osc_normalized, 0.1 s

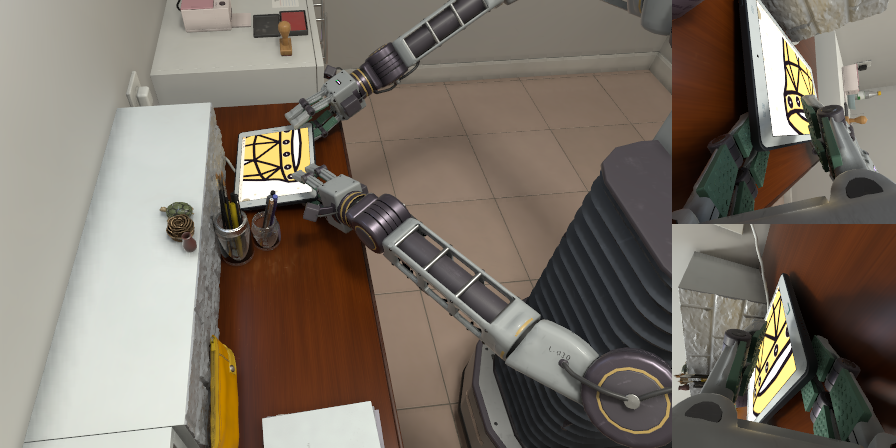R 678 -472 783, 85 35 -39, -38 -10 -92, 46. L 672 -285 784, 44 -80 -40, 22 -33 92, 46. Camera 707 398 1480, -8 -64 -77, -99 11 1

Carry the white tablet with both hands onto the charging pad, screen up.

[-0.006, -0.006, -0.009, -0.050, 0.058, -0.063, 0.18, -0.007, 0.005, -0.008, 0.095, 0.028, -0.040, 0.18]
